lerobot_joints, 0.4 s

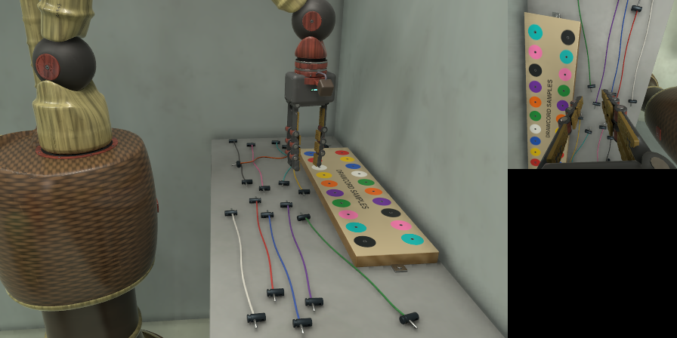R joints 33 13 26 97 0 44 -118, 481 -294 152, -1 1 -100, -99 10 1, 40. Torso joints 204. Base. Camera 56 -1056 475, 35 86 -37, 93 -37 0
{"j1.pos": 33.3, "j2.pos": 12.5, "j3.pos": 26.5, "j4.pos": 97.2, "j5.pos": 0.2, "j6.pos": 44.0, "j7.pos": -117.5, "grip.pos": 31, "t1.pos": 204.4, "forward.pos": 0.0, "left.pos": 0.0, "turn_left.pos": 0.0}

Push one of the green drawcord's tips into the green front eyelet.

{"j1.pos": 33.3, "j2.pos": 16.9, "j3.pos": 30.0, "j4.pos": 96.6, "j5.pos": 0.5, "j6.pos": 36.3, "j7.pos": -128.3, "grip.pos": 31, "t1.pos": 204.3, "forward.pos": 0.0, "left.pos": 0.0, "turn_left.pos": 0.0}
